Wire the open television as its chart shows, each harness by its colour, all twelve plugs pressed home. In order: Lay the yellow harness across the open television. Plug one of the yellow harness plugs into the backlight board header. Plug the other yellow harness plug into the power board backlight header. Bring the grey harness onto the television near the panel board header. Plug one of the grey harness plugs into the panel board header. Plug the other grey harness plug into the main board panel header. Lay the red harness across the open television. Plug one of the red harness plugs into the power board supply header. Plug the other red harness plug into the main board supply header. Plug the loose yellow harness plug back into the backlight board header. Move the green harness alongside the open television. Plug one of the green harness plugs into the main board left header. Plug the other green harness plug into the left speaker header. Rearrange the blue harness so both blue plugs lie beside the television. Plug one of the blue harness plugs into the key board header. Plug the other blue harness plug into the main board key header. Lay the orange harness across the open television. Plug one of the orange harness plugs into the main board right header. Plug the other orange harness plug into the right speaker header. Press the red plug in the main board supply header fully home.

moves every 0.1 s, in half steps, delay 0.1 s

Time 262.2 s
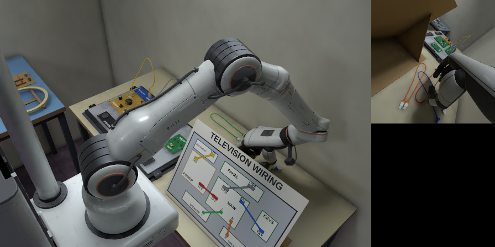C543 R565733439493600505417491555016t524540654i524594656m509562605r486557593l469555585e528604395

R535538474
R516528488
R504514496
hold
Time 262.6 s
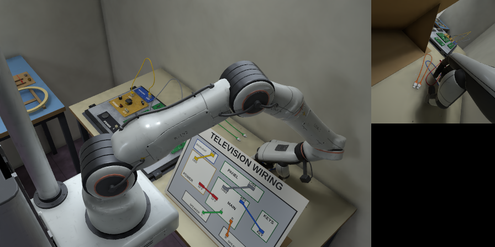C543 R571741434492600505418491556016t524540654i524594656m509562605r486557593l469555585e532611394

hold
R498498500500500500500
hold
hold
hold
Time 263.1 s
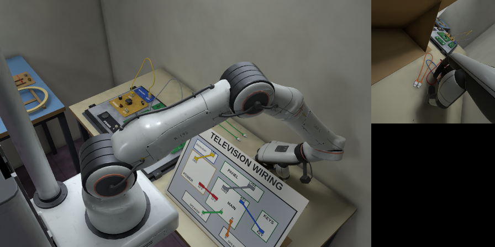C543 R572741434493600505418491556016t524540654i524594656m509562605r486557593l469555585e532611394

hold
hold
R498498500
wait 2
Rt500504500i500495500
hold
Rt500504500
Ri500496500
Rt500502500
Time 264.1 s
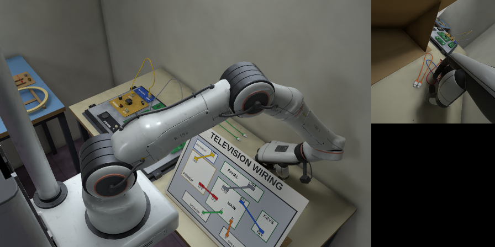C543 R572741434493600505418491556010t524544654i525590657m509562605r486557593l469555585e532611394

Rt500502500i500497500
Rt500501499i500497498
Rt501508497i502490496m500500496r500500497l501501497
Rt501500500i500498500m500501500r499500500l501500500
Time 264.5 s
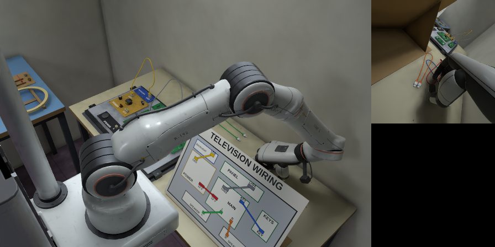C543 R572741434493600505418491556004t524548653i526584655m509562604r486557593l470555584e532611394

Rt501506498i501494498m500500498r500500498l501501498
Rt500497502i499505502m500500503r500500502l500500502
hold
Rt499496502
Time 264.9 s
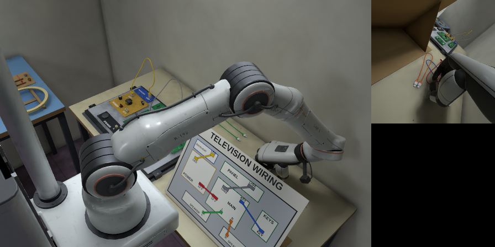C543 R572741434493600505418491556003t525549654i525585656m509562605r486557593l470556584e532611394

hold
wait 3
R498500500
R496506502
R496508502
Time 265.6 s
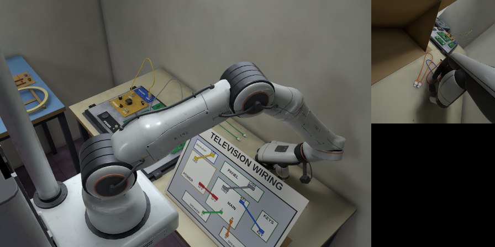C543 R571741434493600505418491556006t524547655i525586656m509562606r486557594l470556585e532611394

R496508500
R498508498
R498508498
R498506500
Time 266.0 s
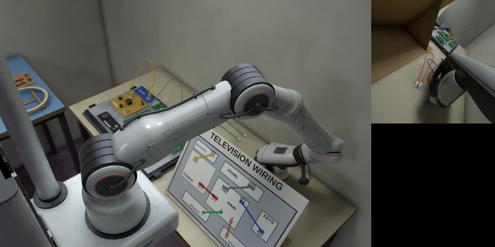C543 R571744434493600505418491556006t524547655i525586656m509562606r486557594l470556585e533613394

R498504500
R498502500
R498504500
R498504500
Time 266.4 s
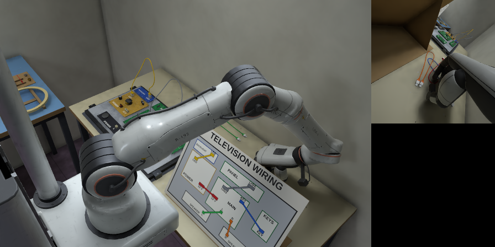C543 R571745434493600505418491556006t524547655i525586656m509562606r486557594l470556585e533614394

R500504498
R498498500
hold
R498498500
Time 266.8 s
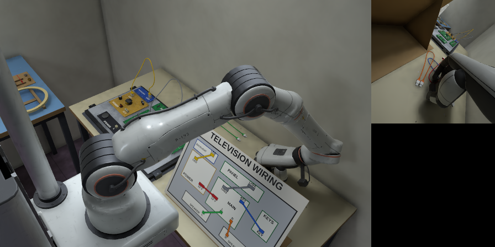C543 R571745434493600505417491556005t524547654i525586656m509562606r486557594l470556585e533613395

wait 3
Rt500507500i500495500
hold
Ri501495500
Rt500503500i501495500
Rt500502500i501495500
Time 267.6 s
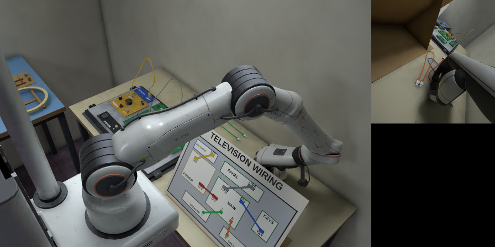C543 R571745434493600505418491556000t524554655i526581657m509562606r486557594l470556585e533614394

Rt500502500i500495500
Rt500503500i500495500
R498500498t500504500i500495500
Rt500505500i501495499
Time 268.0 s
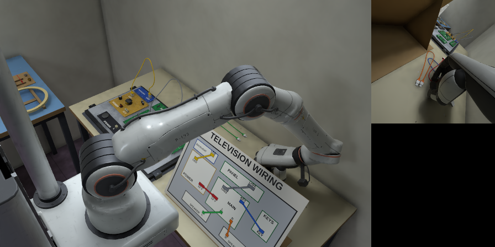C543 R571745434493600505417491556000t524556655i526576657m509562606r486557594l470556585e533614394

R498502500t500505499i501494498
Rt501505497i501494497m500500499l500500499
R498502500t502515491i503484490m500500496r500500497l501500497
Rt504525484i505476483m500499495r500500496l501501496
Rt505528482i506474481m500500495r500500496l501501496
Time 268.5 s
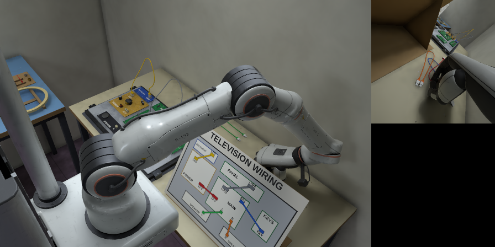C543 R571745434493600505418491556000t525558654i527573657m509562603r486557592l470556583e533614394

Rm500500495r500500496l501501496
Rt504527483m500500495r500500496l501501497
Rm500500496r500501496l500501497
Rm500500496r500501496l500501497
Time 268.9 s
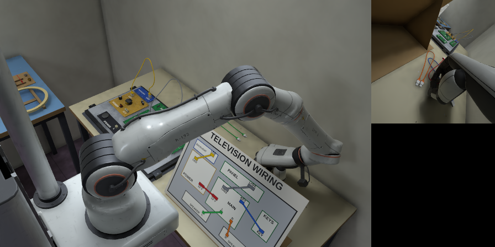C543 R571745434493600505418491556000t525559654i527573656m509561596r486557587l470557578e533614394

Rm500500496r500501496l500501497
R498496500m500500496r499501496l500501497
R496492500m500501497r499501497l500501497
R494486503m500502498r499501497
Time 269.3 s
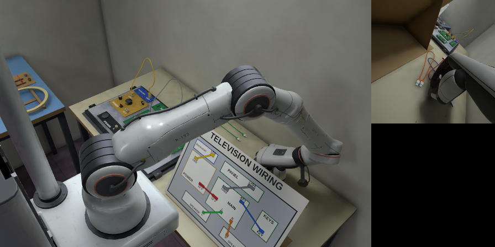C543 R571745434493600505418491556000t525559654i527573656m509562591r486558582l469559574e533613394

R493476509m500502498r500502498
R488466515
R484456518r500502499
R481446526
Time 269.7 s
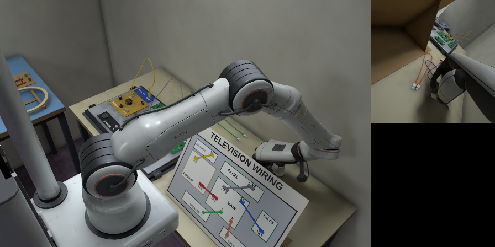C543 R569739437493600505417491556000t525559654i527573656m510564589r486560580l469559573e530607395

R476438531500500502500
R472430537
R465422542500500502500
R460418548
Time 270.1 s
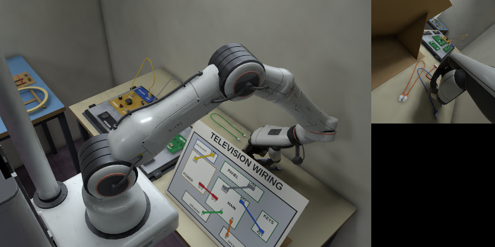C543 R564725445493600505418491556000t525559654i527573656m510564589r486561579l469559573e522597398

R458418550
R458416550
R456416551500500502500
R458420548
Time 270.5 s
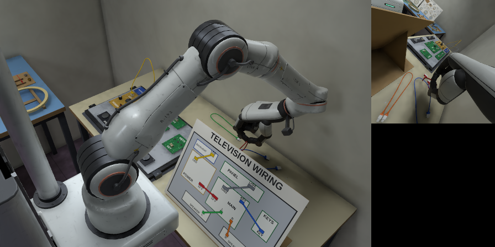C543 R555706456493600504418492556000t525559654i527573656m510564589r486561579l469559573e512586400

R460424546
R463432540
R466442532502500500500
R471450527
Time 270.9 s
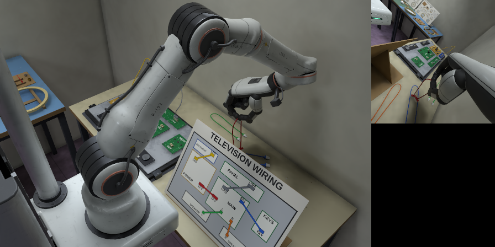C543 R546690466493600504418492556000t525559654i527573656m510564589r486561579l469559573e503579401

R477458522
R482468518
R486476513
R491486505
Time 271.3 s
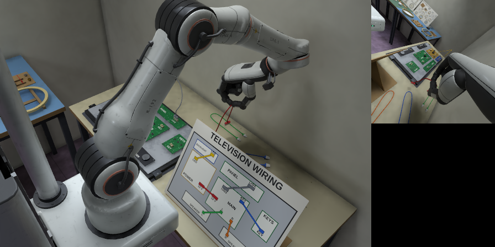C543 R541682471493600505418492556000t525559654i527574656m510564589r486561579l469559573e499576401

hold
hold
R500498498
hold
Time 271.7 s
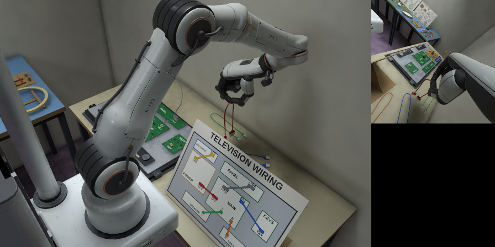C543 R541681472493600505418491556000t525559654i527573656m510564589r486561579l469559573e498576401

hold
hold
hold
hold
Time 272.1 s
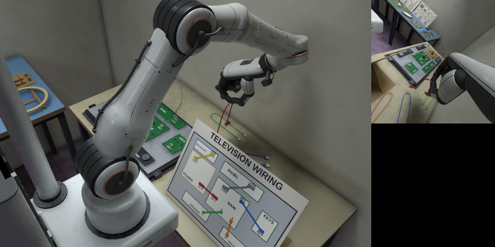C543 R541681472493600505418491556000t525559654i527573656m510564589r486561579l469559573e499576401

hold
hold
hold
hold
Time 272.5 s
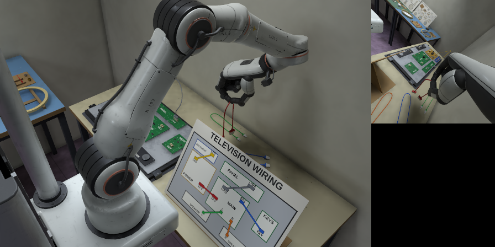C543 R541681472493600505418491556000t525559654i527573656m510564589r486561579l469559573e499576401

hold
hold
hold
hold
